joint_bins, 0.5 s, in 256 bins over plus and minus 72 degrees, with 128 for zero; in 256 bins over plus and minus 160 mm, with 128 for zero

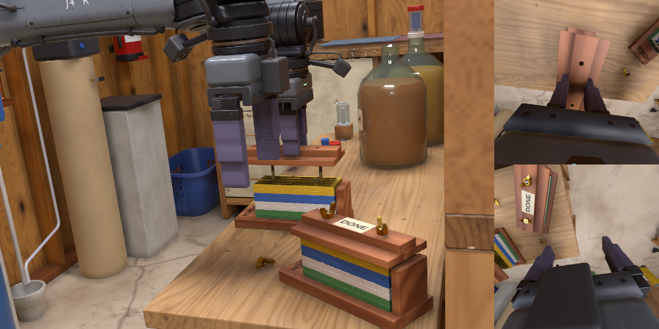R joints -26 15 -11 126 51 -101 -34, 262 -290 942, 0 0 -100, 0 -100 0, 94. L joints -16 10 -32 108 -60 -90 -88, 202 54 868, -1 0 -100, -3 -100 0, 31. Torso joints 678. Base. Camera 495 -854 1111, -38 89 -27, 93 36 -10

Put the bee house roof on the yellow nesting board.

128 128 128 128 128 128 128 255 129 130 128 128 128 130 129 0 128 128 128 128
